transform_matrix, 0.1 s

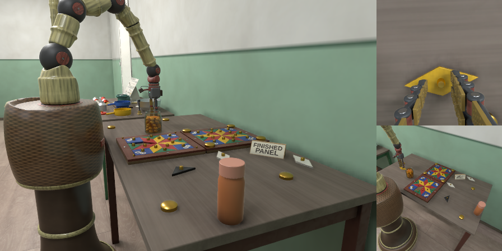R 419 404 47, 0 0 -100, -32 95 0, 36. Base. Camera 524 -1207 371, 6 97 -23, 100 -6 0
matrix: -0.948 -0.318 0.002 0.419 -0.318 0.948 0.002 0.404 -0.002 0.002 -1.000 0.047; gripper: 0.036
base: 0.000 0.000 0.000

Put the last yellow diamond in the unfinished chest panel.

matrix: -0.948 -0.319 0.001 0.420 -0.318 0.948 0.003 0.405 -0.002 0.003 -1.000 0.047
